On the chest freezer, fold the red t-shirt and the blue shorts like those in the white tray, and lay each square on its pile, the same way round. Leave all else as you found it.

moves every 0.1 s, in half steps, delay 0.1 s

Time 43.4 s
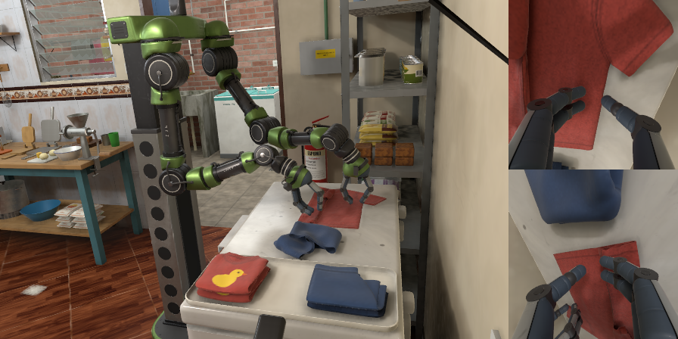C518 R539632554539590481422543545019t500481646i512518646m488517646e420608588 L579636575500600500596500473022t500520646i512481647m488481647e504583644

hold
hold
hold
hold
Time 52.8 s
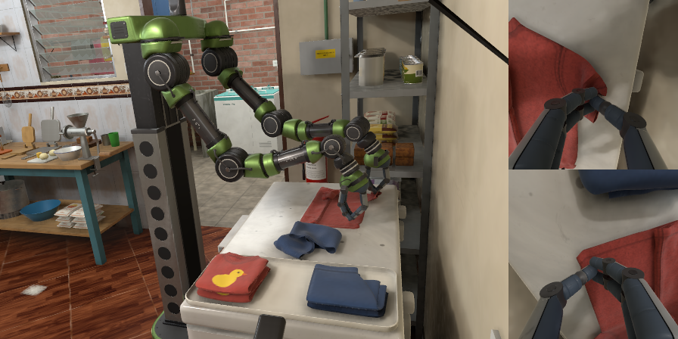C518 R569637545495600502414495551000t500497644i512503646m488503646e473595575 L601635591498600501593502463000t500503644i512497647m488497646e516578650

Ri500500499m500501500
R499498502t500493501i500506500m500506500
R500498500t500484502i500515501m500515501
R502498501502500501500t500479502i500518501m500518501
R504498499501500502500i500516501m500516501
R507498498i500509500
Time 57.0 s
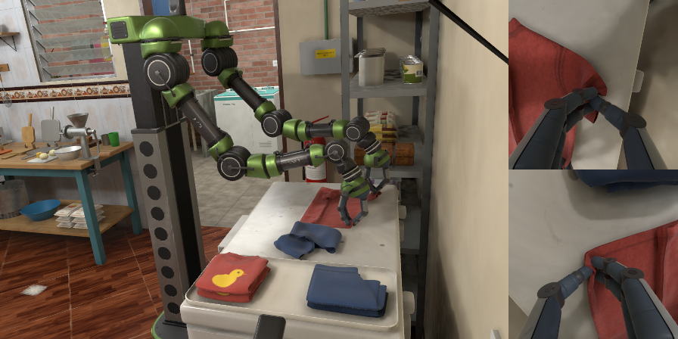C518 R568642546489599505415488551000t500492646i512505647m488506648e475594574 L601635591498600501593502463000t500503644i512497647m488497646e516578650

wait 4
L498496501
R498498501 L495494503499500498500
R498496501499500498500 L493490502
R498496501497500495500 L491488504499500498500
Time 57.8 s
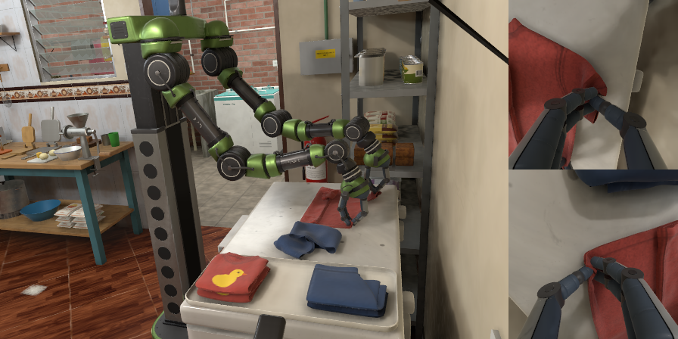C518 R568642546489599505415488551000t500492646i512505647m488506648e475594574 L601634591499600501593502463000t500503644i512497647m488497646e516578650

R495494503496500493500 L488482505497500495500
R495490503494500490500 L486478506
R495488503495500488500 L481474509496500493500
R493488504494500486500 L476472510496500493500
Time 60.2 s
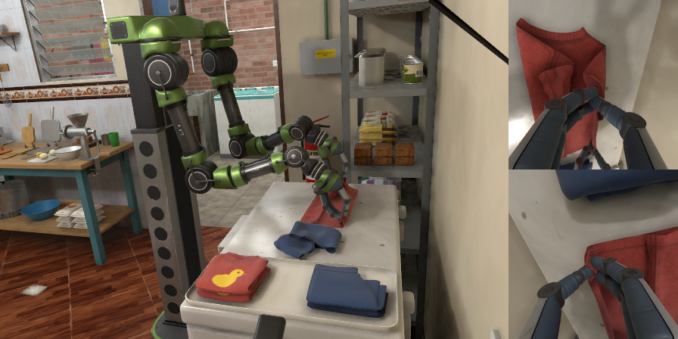C518 R560637549532593484420536548000t500492646i512505647m488506648e445607583 L571624602533593484587464466000t500503644i512498647m488497647e479605674

R486504504492500483500 L461518514494500486500
R486504504492500483500 L463518513494500486500
R486504504492500483500 L465522513494500486500
R488504505492500483500 L468524512494500486500
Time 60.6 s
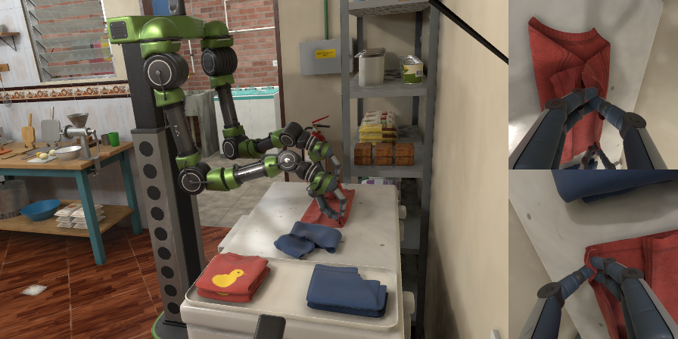C518 R558638549540589481424545546000t500492646i512505647m488506648e439608585 L565627604540589481583455467000t500503644i512497647m488497647e471607681

R488506505492500483500 L470526512494500486500
R488506505492500483500 L473528509493500488500
R491506504492500485500 L475526508493500488500
R491506504494500486500 L479524507494500490500
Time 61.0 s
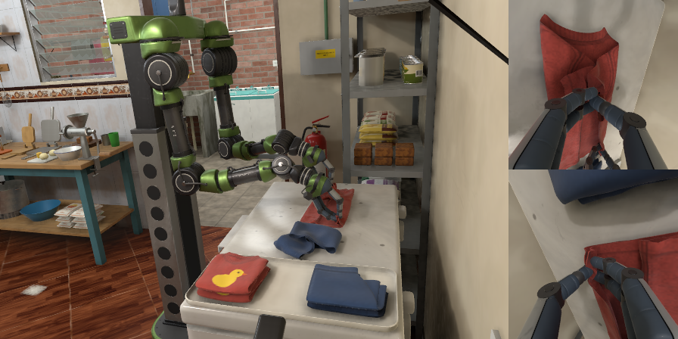C518 R557639550548584477428553544000t500492646i512505647m488505648e433608586 L560631606547585477580448469000t500503644i512497647m488497647e465608687

R493506502495500488500 L484520506496500491500
R495504503496500491500 L486518504498500493500
R495502503 L491512504497500495500
L493508502
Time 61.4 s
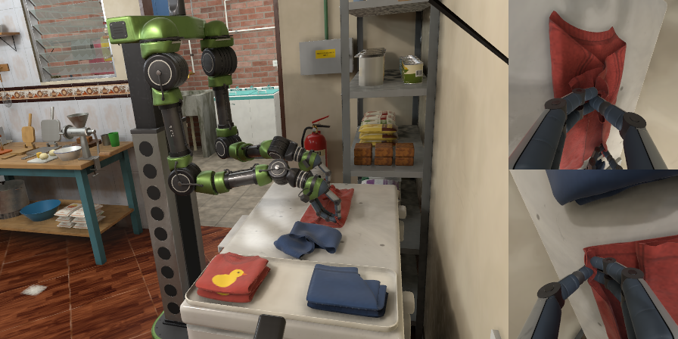C518 R556640550554581474431559543000t500492646i512505647m488505648e429608587 L558635607551583476577444470000t500503644i512497647m488497647e462608691

R498498501499500498500
hold
L498500501
hold
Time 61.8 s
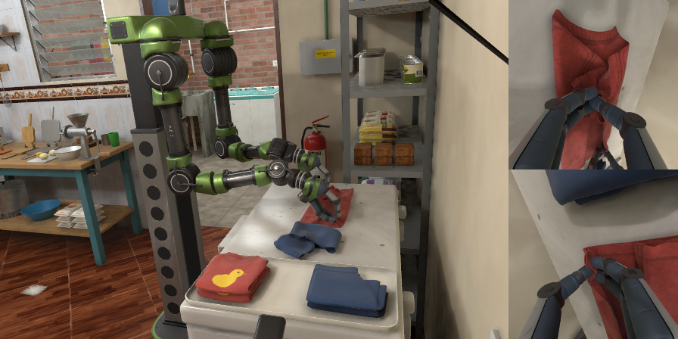C518 R556640550554580474432560542000t500492646i512505647m488505648e428608587 L557635607551582475577443471000t500503644i512497647m488497647e461608692

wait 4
R498500501499500498500 L498498501499500498500
L498500501499500496500
R493500502498500493500 L495500503498500493500
R493498504496500491500 L493502502496500493500
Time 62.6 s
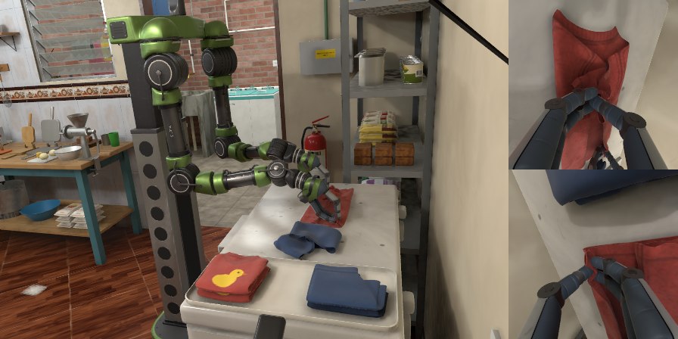C518 R556640550555579474433561542000t500492646i512505647m488505648e428608587 L557636607552582475576442471000t500503644i512497647m488497647e460608693

R491498504495500488500 L493502502494500490500
R491498504493500488500 L493504504494500490500
R491500504495500488500 L493504504494500490500
R491500504494500490500 L493502502494500490500
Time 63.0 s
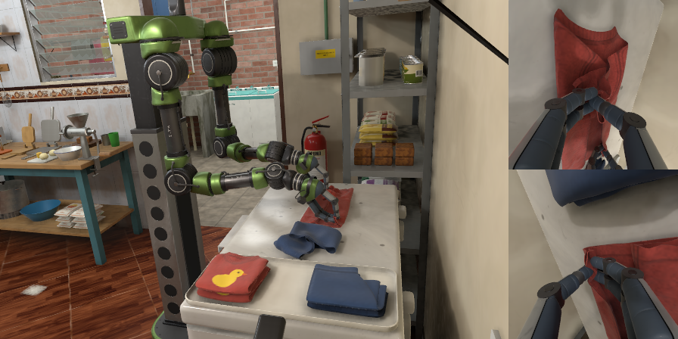C518 R555640551559575472436565541000t500492646i512505647m488505647e425608587 L557636607556578473574438472000t500503644i512497647m488497647e459608695

R493500504496500491500 L495502503496500491500
R493500504496500493500
L497500503499500496500
L498500501
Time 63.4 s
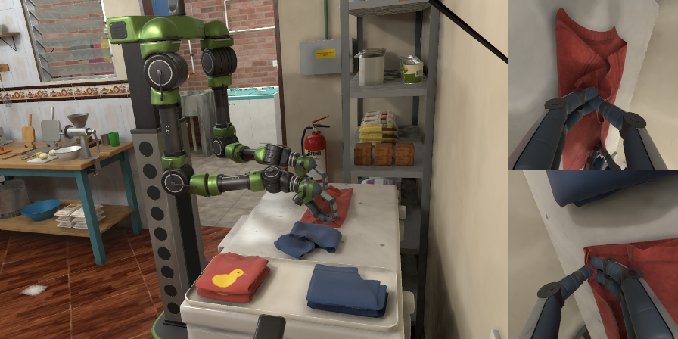C518 R554640551563571470440570539000t500492646i512505647m488505647e422608588 L556636607560575471570434474000t500503644i512497647m488496647e458608696

hold
hold
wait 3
R500496500t500525485i500481489m500480488 L499496502t500479487i500519489m500518489
R501494498t500510493i500495495m500493494 L500494500t500494495i500505495m500505495
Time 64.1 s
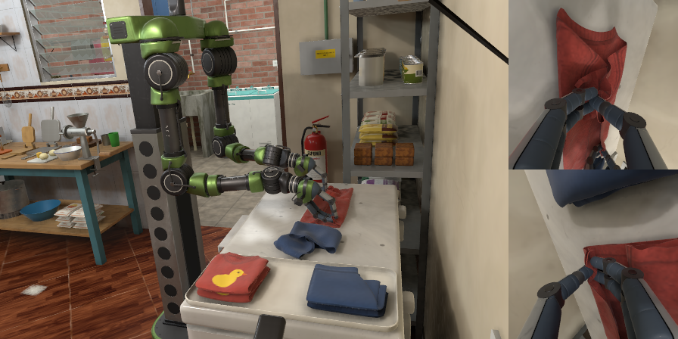C518 R553640551564571469440570538000t500492646i512505647m488505647e422608588 L556637607560574471570433474000t500503644i512497647m488496647e457608697

R501490498t500493499i500510499m500509499 L502492501t500512500i500489499m500489499
R501490498t500486500i500515500m500514500 L502492501t500519502i500483500m500485500
R501490498t500484501i500516501m500515500 L502492501t500521503i500483501m500483501
R501490498t500489501 L502492501t500513502i500489501m500489501
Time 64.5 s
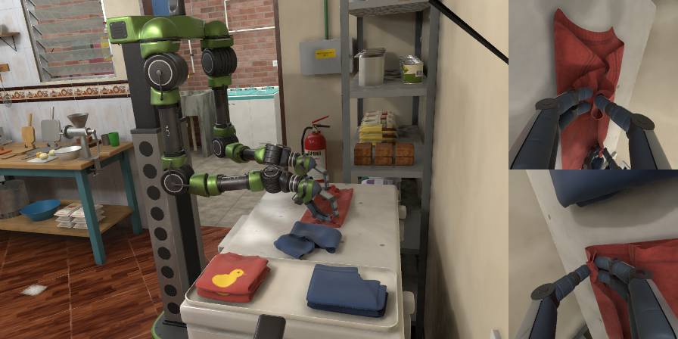C518 R554639551564571469440570538012t500484645i512514646m488514646e422608588 L557636607560574471570433474010t500514645i512487646m488487646e458608696

R501490498t500497500i500504500m500504500 L502492501t500504500m500495500
R500490500 L502492501m500499500
Ri500499500m500499500 L499494502m500501500
R498496501 L498496501t500499500
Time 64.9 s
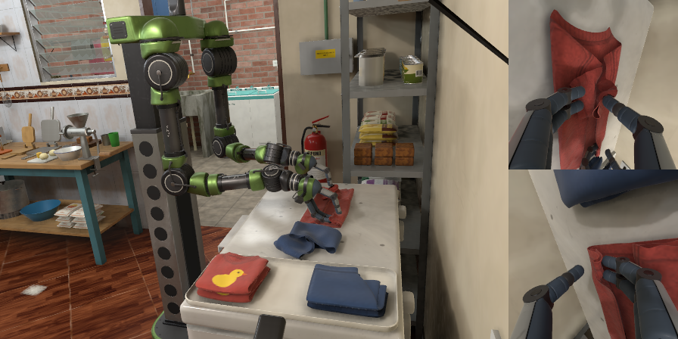C518 R554637550564571469440570538026t500478645i512521646m488521646e423608588 L557635607560574471570433474025t500522645i512480646m488479646e458608696

R495498503m500499500 L495498503
L493498502
R493498504 L493498502
R491498504 L491498504
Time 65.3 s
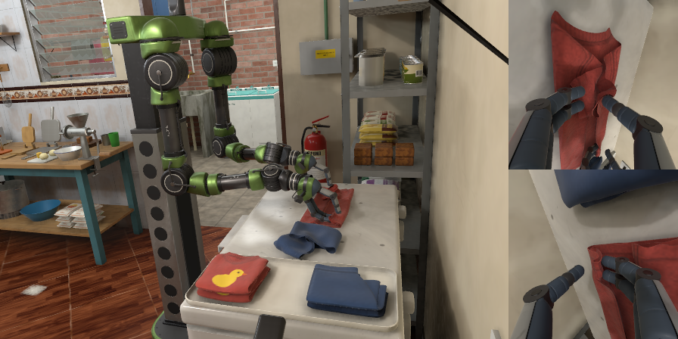C518 R554637551564571469440571538025t500478645i512520647m488520646e422608588 L557634607560574471570433474024t500521645i512480646m488480646e458608696

R484498506 L486496504
R479496507 L481494507
R477494508 L479490509
R476492510 L477488508
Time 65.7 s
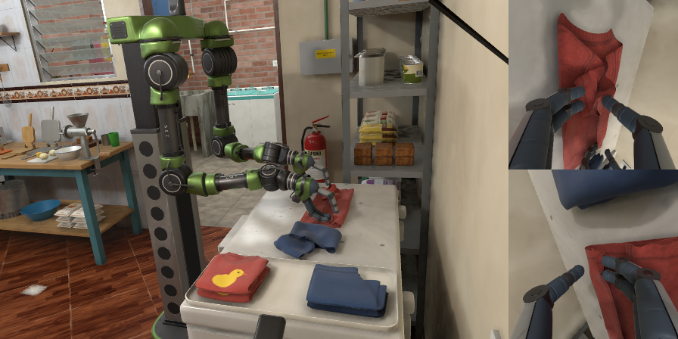C518 R551637551564571469440570538025t500478645i512520647m488520646e420608588 L555634608560574471570433474024t500521645i512480646m488480646e457608697

R479492509 L479488509
R481492507 L481486507499500502500
R484488506501500504500 L486484506501500504500
R486484504504500507500 L488482505504500507500
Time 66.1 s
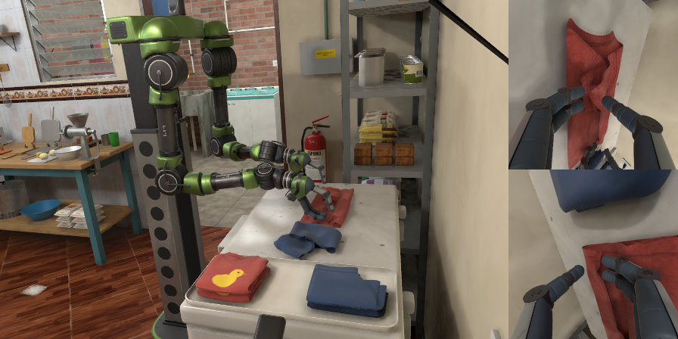C518 R548636553564571469440570538025t500478645i512520647m488520646e417608588 L552632609560575471570434474024t500521645i512480646m488480646e455608700

R488480505506500510500 L492478506506500510500
R489478503505500512500 L492478506505500512500
R493474504505500512500 L495474505505500512500
R493474504505500512500 L495476505505500512500
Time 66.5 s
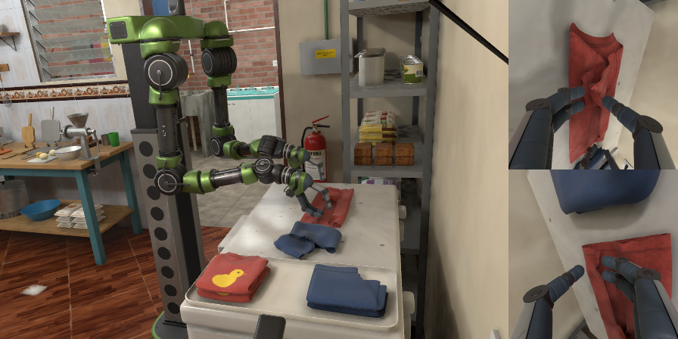C518 R546633553560575471437566540025t500478645i512520647m488520646e416608589 L550629610556579473574438472024t500521645i512480646m488480646e456608699

R495478503 L497478503
R497484503502500507500 L497484503503500505500
R498490501 L498490501501500502500
R498494501501500502500
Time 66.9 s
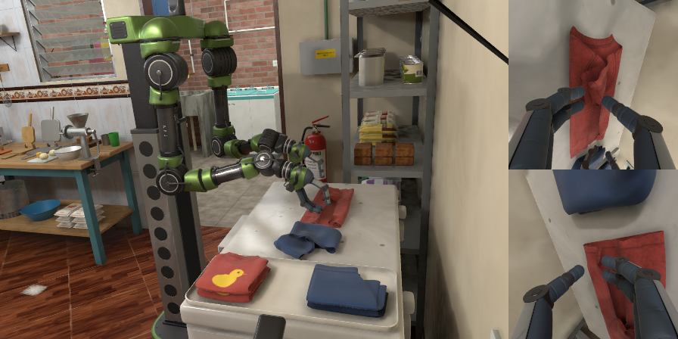C518 R546630554556578473433562542024t500478645i512520647m488520646e418608588 L550626611552581475576442471024t500521645i512480646m488480646e457608698

hold
hold
hold
R496498501 L502498501
R494496500501500502500 L506498500501500498500
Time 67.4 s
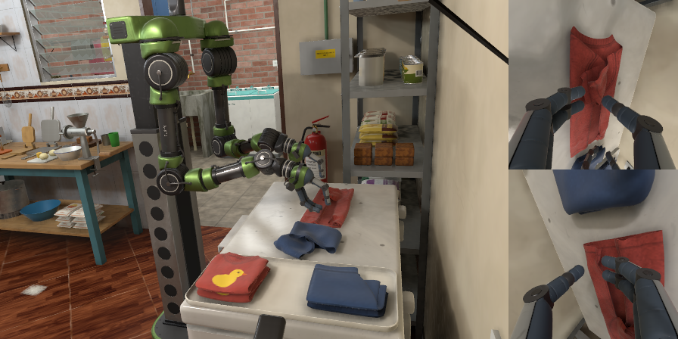C518 R546630554555579473433561542024t500478645i512520647m488520646e418608588 L550626611552582475577443471024t500521645i512480646m488480646e457608698

R485492500503500505500 L514498496499500496500
R479488500502500507500 L519500493500498494500
R470486502504500509500 L526500489498498491500
R462484502505500512500 L532500488497498489500
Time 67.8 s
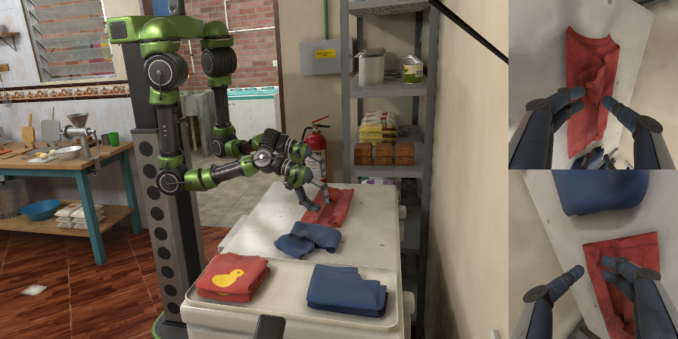C518 R544629554554580474432560542024t500478645i512520647m488520646e418608588 L552626610553581475576441471024t500521645i512480646m488480646e458608697

R456480502506500514500 L535500487496498486500
R452480501508500517500 L537502487496496484500
R451480503508500517500 L535502487496496484500
R450482501508500517500 L533502486496496484500
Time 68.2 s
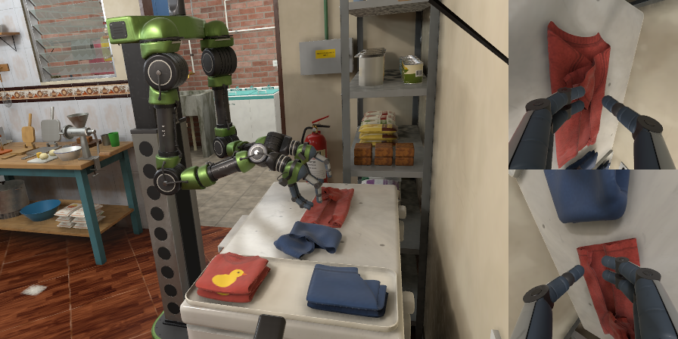C518 R538626554548585477428553544024t500478645i512520647m488520646e415608589 L557626608559577474572436473024t500521645i512480646m488480646e459608694

R450484501508500517500 L530502490496498484500
R451488499508500517500 L526504489496498484500
R451490499508502515500 L523504492499498483500
R449490498508502515500 L519506493498496485500
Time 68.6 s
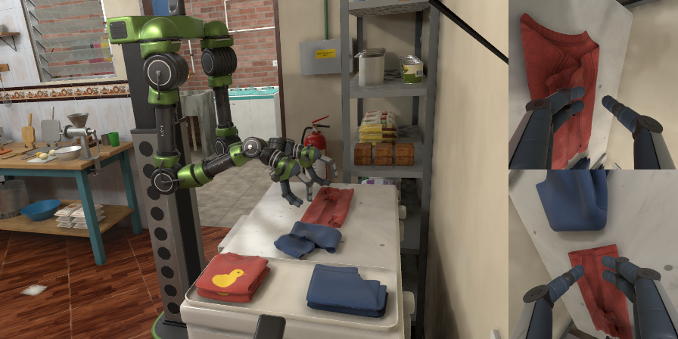C518 R530624554540590481423544547024t500478645i512520647m488520646e413608590 L563626606566571474567429476024t500521645i512480646m488480646e461608692

R449490498508502515500 L514508494497498487500
R449490498506502514500 L510512493496498491500
R449492498506502514500 L510518494
R449494496506502514500 L507526496
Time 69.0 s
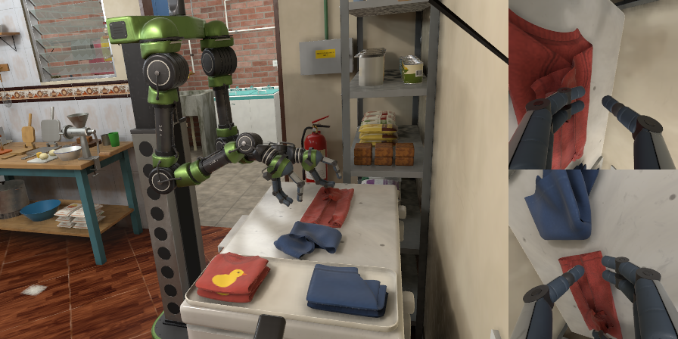C518 R521623554532593484421536549024t500478645i512520647m488520646e411607591 L566627604571565474562424478024t500521645i512480646m488480646e462608691

R449494496506504514500 L505530497501500498500
R447494496506504514500 L502530499
R447494496507504512500 L500526500
R448494494509502513500 L499522502
